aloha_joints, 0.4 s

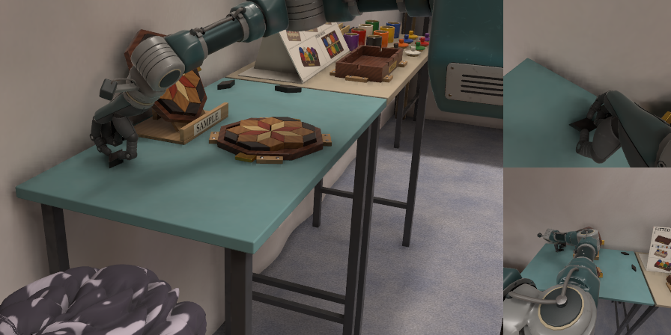R joints 83 5 -102 66 50 -68 86, 670 83 7, 0 0 -100, 98 -19 0, 12, tips 18 27 107, 18 64 108, 6 44 73, -10 40 65, -21 39 59. Torso joints 650. Base. Camera -24 1041 479, 37 -85 -39, -92 -40 1
[1.444, 0.088, -1.779, 1.151, 0.869, -1.189, 1.493, 0.13, 0.018, 0.027, 0.107, 0.018, 0.064, 0.108, 0.006, 0.044, 0.073, -0.010, 0.040, 0.065, -0.021, 0.039, 0.059, 0.650, 0.000, 0.000, 0.000]

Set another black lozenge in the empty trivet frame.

[1.489, 0.152, -1.750, 1.297, 0.876, -1.283, 1.543, 0.00, 0.017, 0.032, 0.104, 0.019, 0.057, 0.105, 0.006, 0.044, 0.069, -0.010, 0.040, 0.061, -0.020, 0.039, 0.055, 0.650, 0.000, 0.000, 0.000]
